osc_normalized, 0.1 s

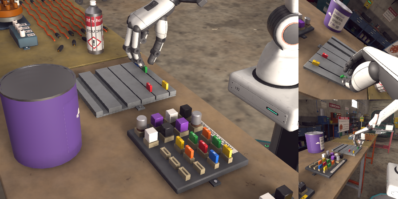R 481 -174 42, 5 -1 -100, 99 -10 6, 16, tips 22 48 177, 34 85 178, 9 85 178, -14 57 94, -30 55 85. Base. Camera 1001 734 532, -43 -74 -52, -87 50 2

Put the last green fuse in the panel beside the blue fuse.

[0.001, 0.000, -0.010, 0.000, 0.000, 0.000, 0.77, 0.000, 0.000, 0.000, 0.000, 0.000, 0.000, 0.000, 0.000, 0.000, 0.000, 0.000, 0.000, 0.000, 0.000, 0.000, 0.000, 0.000, 0.000]
